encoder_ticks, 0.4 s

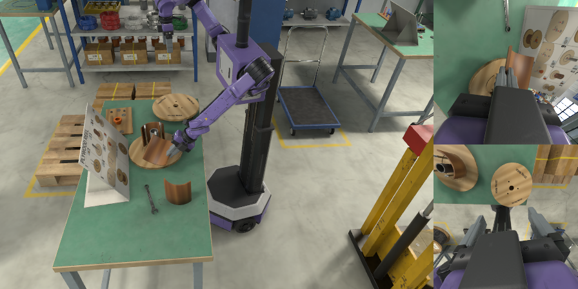R joints 150 37 64 103 98 118 -163, 402 -135 1297, 0 0 -100, 0 -100 0, 94. L joints 160 44 -15 122 0 2 32, 508 359 1013, 61 -20 -77, 74 -21 64, 5. Torso joints 828. Base. Camera 656 1408 1981, -25 -71 -66, -95 30 3
3760,2471,2774,3216,3162,3386,194,94,3873,2548,1879,3441,2053,2068,2408,5,828,0,0,2048

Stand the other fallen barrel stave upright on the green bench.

3760,2473,2774,3217,3161,3385,194,94,3988,2437,1741,3468,2413,1860,2389,0,828,0,0,2048
